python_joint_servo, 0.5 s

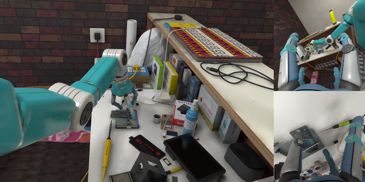R joints 52 21 36 45 -18 -85 51, 586 -537 36, 13 -23 -96, 21 -94 26, 32, tips 0 -23 123, 95 0 110, 0 23 123, -96 0 108. L joints 35 41 -13 135 -83 50 -86, 339 61 396, 8 -99 -7, -95 -10 31, 126, tips 0 73 123, 73 0 123, 0 -73 123, -73 0 123. Torso joints 432. Camera -131 -443 528, 85 -16 -51, -14 -99 7
right.servo_j([0.899, 0.362, 0.621, 0.784, -0.314, -1.487, 0.890])
right.gripper.move(0.032)
right.move_thumb(0.000, -0.023, 0.123)
right.move_index(0.095, 0.000, 0.110)
right.move_middle(0.000, 0.023, 0.123)
right.move_ring(-0.096, 0.000, 0.108)
left.servo_j([0.618, 0.723, -0.231, 2.361, -1.446, 0.871, -1.500])
left.gripper.move(0.126)
left.move_thumb(0.000, 0.073, 0.123)
left.move_index(0.073, 0.000, 0.123)
left.move_middle(0.000, -0.073, 0.123)
left.move_ring(-0.073, 0.000, 0.123)
torso.move(0.432)

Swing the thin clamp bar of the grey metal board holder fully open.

right.servo_j([0.933, 0.379, 0.630, 0.699, -0.338, -1.460, 0.985])
right.gripper.move(0.031)
right.move_thumb(0.000, -0.021, 0.123)
right.move_index(0.096, 0.000, 0.108)
right.move_middle(0.000, 0.020, 0.123)
right.move_ring(-0.096, 0.000, 0.109)
left.servo_j([0.618, 0.723, -0.231, 2.360, -1.446, 0.872, -1.501])
